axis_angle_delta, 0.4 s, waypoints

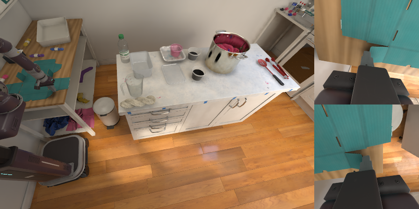R 353 -233 45, 1 -1 -100, -5 -100 1, 0. L 369 135 45, 1 0 -100, -5 -100 0, 0. Base. Camera -510 -816 907, 51 -18 -84, -27 -96 4

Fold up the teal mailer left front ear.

right position: 0.3 -0.8 -3.1; rotation: 0.96 0.28 0.08 0.6
left position: 0.4 0.6 -3.0; rotation: -0.55 -0.07 0.83 0.5
base: 0.0 0.0 0.0
